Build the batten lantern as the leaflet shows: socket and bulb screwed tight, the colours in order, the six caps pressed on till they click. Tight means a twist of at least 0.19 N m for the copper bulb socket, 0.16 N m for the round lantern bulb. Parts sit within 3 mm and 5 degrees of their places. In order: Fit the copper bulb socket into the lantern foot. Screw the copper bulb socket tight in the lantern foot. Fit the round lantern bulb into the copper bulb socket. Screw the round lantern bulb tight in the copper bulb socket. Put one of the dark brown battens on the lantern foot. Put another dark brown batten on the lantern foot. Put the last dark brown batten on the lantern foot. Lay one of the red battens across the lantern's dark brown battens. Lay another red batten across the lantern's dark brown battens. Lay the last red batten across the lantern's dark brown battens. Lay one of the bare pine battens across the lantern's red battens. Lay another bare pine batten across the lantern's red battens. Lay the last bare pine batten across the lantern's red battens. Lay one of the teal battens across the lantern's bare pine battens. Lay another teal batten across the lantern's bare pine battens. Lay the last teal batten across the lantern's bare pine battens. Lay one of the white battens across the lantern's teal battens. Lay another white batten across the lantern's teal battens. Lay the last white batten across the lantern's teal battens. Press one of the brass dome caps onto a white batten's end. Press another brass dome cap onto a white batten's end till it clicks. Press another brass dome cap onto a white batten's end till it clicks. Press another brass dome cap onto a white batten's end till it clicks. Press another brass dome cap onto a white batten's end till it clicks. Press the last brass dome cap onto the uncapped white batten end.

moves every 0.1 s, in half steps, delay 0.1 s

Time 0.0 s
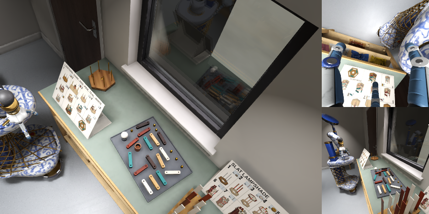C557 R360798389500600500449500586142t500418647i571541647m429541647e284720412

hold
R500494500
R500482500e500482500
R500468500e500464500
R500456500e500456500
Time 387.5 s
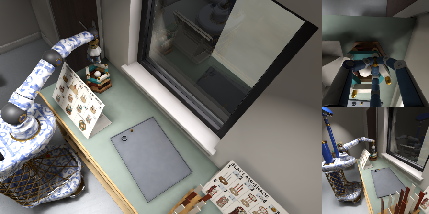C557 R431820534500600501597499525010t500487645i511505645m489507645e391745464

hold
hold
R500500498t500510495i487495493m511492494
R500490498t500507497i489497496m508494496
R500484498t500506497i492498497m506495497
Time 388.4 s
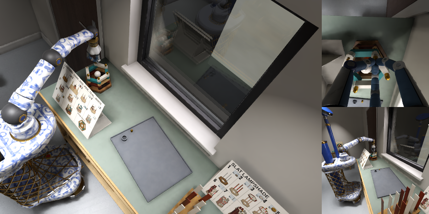C557 R431817534500600500597500525002t500491644i507506644m492504644e391744464

Rt500499501
R500496498t500498501i500499500m499501501
R503478495t500496501i503501501m496502502
R510460484t500492501i507504501m492504502
R532464448500502500500t500490501i510506502m490506502
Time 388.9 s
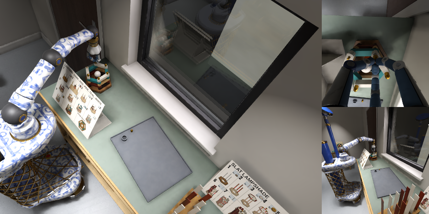C557 R432815533500600500597500525005t500489645i508505645m491505644e391744463

R555482413500504500500t500492501i509505501
R566494395500504500500i506503501
R569504392500506500500
R569508392
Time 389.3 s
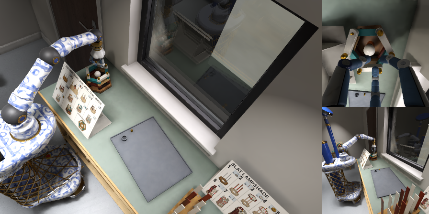C557 R442810517500600501597500523026t500479646i518511646m482511646e393730453

R571510392498504500500
R568516394498506500500
R568524394
R568528396498504500500
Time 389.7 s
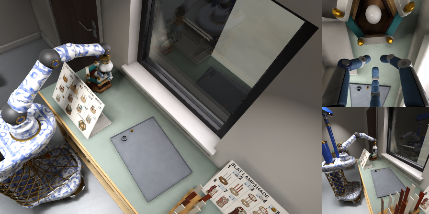C557 R457813493500600501598500519028t500478647i519511646m481511646e399722442

R566534397498506500500
R566538397500506500500
R566538395500504500500
R567536398500504500500
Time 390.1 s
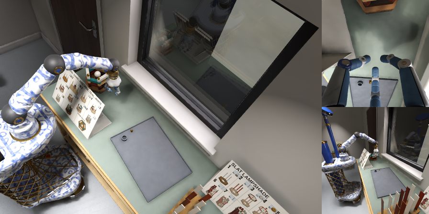C557 R471820470500600500599500516028t500478647i519511646m481511646e407722433

R566538397500504500500
R566538397498504500500
R566538397499506498500
R566538397500506498500
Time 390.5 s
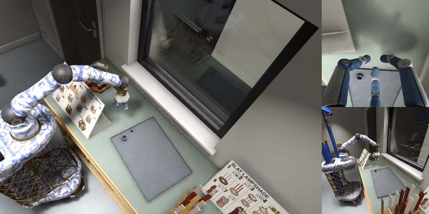C557 R486829447499600500599501513028t500478647i519511646m481511646e418728424

R566538397500504500500
R561542406500504500500
R551544420499504498500
R531540452
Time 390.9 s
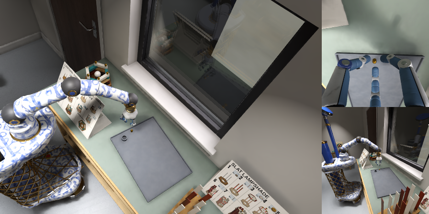C557 R500838424499600500600501509028t500478647i519511646m481511646e428739414

R511534482
R503520497
R500506500
hold
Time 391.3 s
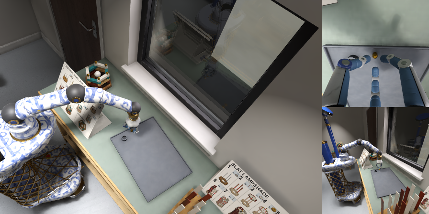C557 R504845418500600500600500508028t500478647i519511646m481511646e432745411

hold
hold
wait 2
R498500501
hold
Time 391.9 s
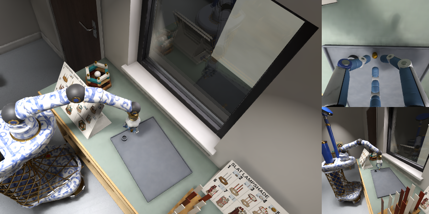C557 R504845418500600500600500508028t500478647i519511646m481511646e432745411

hold
hold
R498512501t500501500m501500500
R494524500t500504498i495497498m505497498
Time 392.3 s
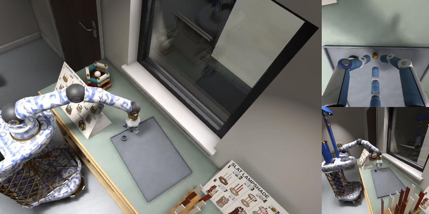C557 R504845418500600500600500508028t500478647i519511646m481511646e432745411

R494528500t500502500i499499500m502499500
R498526500t500501500i498499500m501499500
R500518500t500503499i496498498m504498498
R500510500t500499500i500500501m500499500
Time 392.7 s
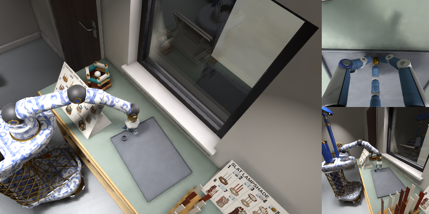C557 R503851418500600500600500508023t500480646i517510646m483510646e432747411

Rt500503499i496498499m504498499
Rt500499502i501501502m499501502
Rt500501500i498499499m501500500
Rt500499501i502501501m498501501
Rt500502500i499499500m501499500
Rt500504501i497498501m503498501
hold
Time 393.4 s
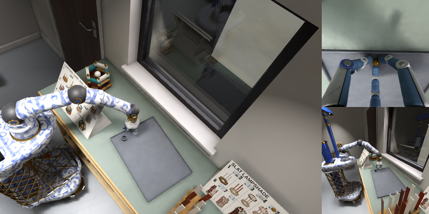C557 R503852418500600500600500508020t500482646i515509646m485509646e433748411

Rt500505500i496498500m504498500
Rt500502499i497499499m503499499
Rt500504497i493497496m507496496
Rt500505497i491495495m509495495
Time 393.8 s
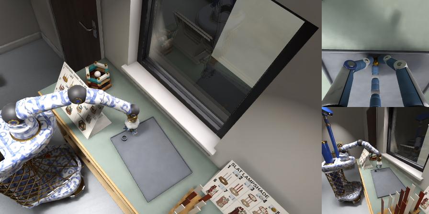C557 R503852418500600500600500508013t500487647i513507647m487507647e433748412

Ri492496495m508496495
hold
Ri493497496
R500496500
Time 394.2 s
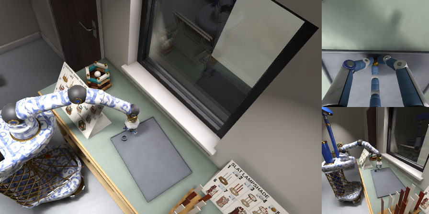C557 R503852418500600500600500508011t500487646i512506646m488506646e433748411

R497476503
R491456510
R471442532
R450438557
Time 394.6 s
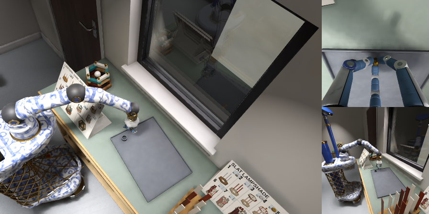C557 R502847419500600500600500508011t500487646i512506646m488507646e431744412

R435444578
R425452590
R422456594501500502500
R420456593
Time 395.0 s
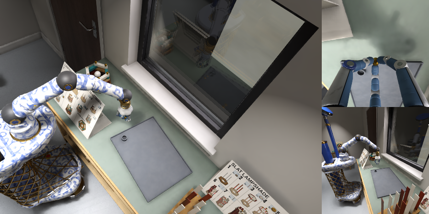C557 R489835435501600500600499508011t500487646i512506646m488507646e421729420

R421456591
R420454593
R422456594
R423456592
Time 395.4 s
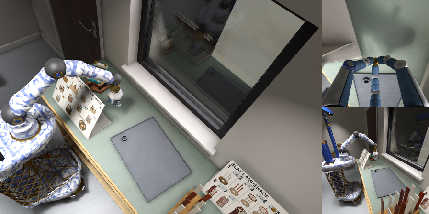C557 R472825456501600500600499508011t500487646i512506646m488507646e408719428

R421456591
R421456591
R421462591
R422468594
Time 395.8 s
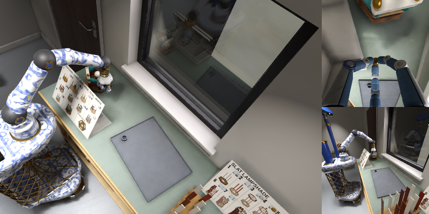C557 R455816476501600500600499508011t500487646i512506646m488507646e396714434

R420474595
R418480597
R419484597
R420490595
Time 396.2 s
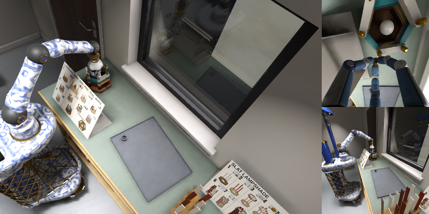C557 R437810497500600500600500508011t500487646i512506646m488506646e387714441

R423494590
R433498578
R456510551
R480522524
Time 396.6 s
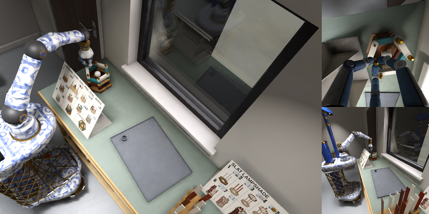C557 R421808517500600500600500508011t500487646i512506646m488506646e381719451

R494518507
hold
hold
Rm507497497
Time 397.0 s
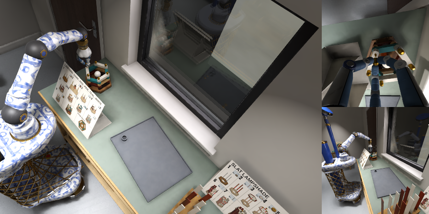C557 R418812520500600500600500508011t500487646i512506646m488506646e380721453

R500502500
R500514500
R500524498
R502522499
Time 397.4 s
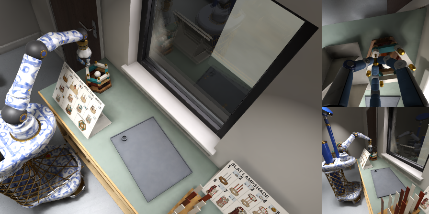C557 R418813520500600500600500508011t500487646i512506646m488507646e380721453

R500516500
R500514500
R500512500
R500508500
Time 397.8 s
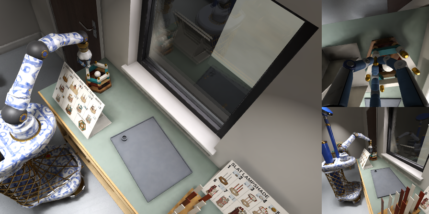C557 R418817520500600500600500508011t500487646i512506646m488507646e381723454

hold
R500500498
hold
hold
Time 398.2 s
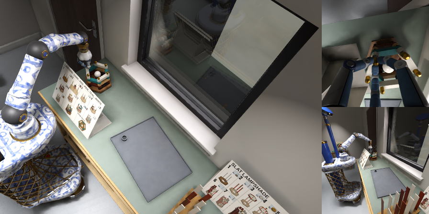C557 R418818520500600500600500508011t500487646i513506646m488507646e381723455

hold
R500508500t500509496i488494494m511495494
R500516500t500513493i482491490m516492490
R500518498m517491490
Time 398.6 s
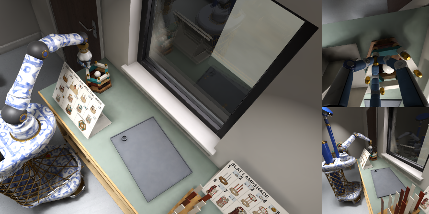C557 R418819520500600500600500508010t500488646i513506646m488506646e381723455

R502520499
R502518499m516492491
hold
Ri483490490m516495492
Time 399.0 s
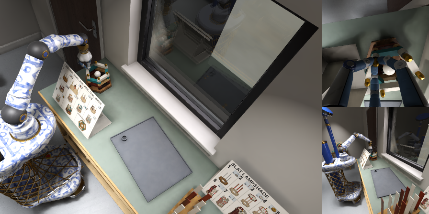C557 R418821520500600501600500508009t500488645i512507646m489504645e381724455

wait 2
R502500500t500509496i487492493m512498495
R502488499t500507497i490493495m509501497
R502482499t500505498i492494496m508501498
R500476500t500505497i493495496m506502498
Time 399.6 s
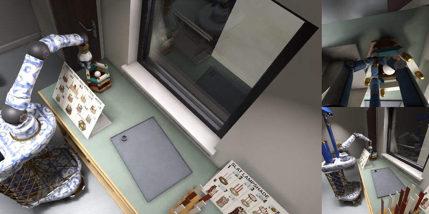C557 R418820520500600500600500508010t500488646i513507646m489505645e381724455

R500482500t500503498i493497497m504501499
Ri493497497m503500499
Rt500502499i493498497m502499499
Rt500501499i494498497
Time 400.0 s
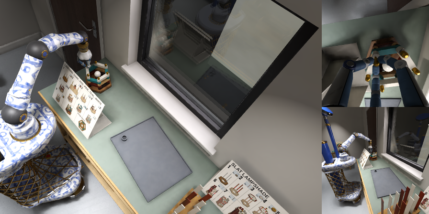C557 R418817520500600500600500508011t500488645i514507647m489508646e381723454

R500496500i495498498m501500500
R500482498t500501500
R506466491t500501500i494497497m502500499
R524460469
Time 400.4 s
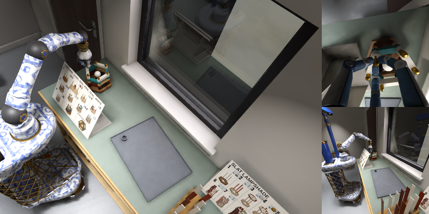C557 R418815520500600500600500508012t500487645i513507647m488508647e381722454

R547466444
R565484422
R575500408
R578508404
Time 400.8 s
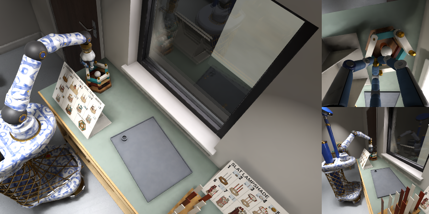C557 R427809509500600501600500508012t500487646i513507646m488508646e383716446

R578512404m503499499
R578520404
R580524405
R578530406
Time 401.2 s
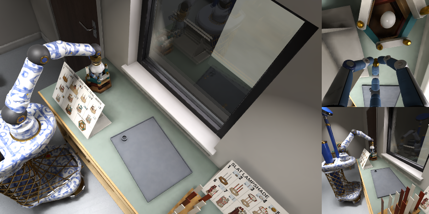C557 R444812487500600501600500508012t500487646i513507646m487507646e391713437

R577536408
R575540408
R575542408
R575540410
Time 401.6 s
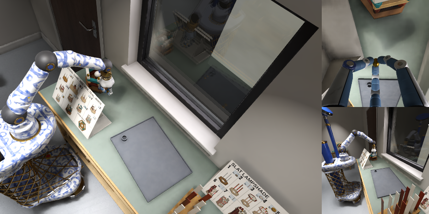C557 R461820467500600500600500508012t500487646i513507646m487507646e401715431

R575540410
R575542408
R575542408
R575540410
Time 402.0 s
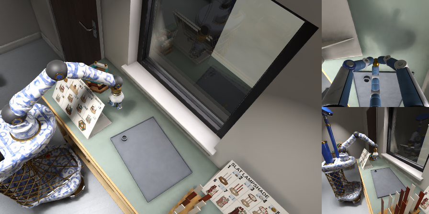C557 R478829446499600500600501508012t500487646i513507646m487507646e413722424

R573540409
R573542407i494498497m504498498
R575542410t500502499
R566542420
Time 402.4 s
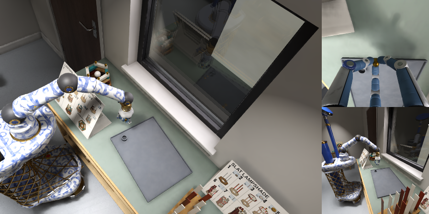C557 R494838426499600500600501508012t500487646i513507646m487507646e425734415

R554542433
R533538459
R514532485
R502518499
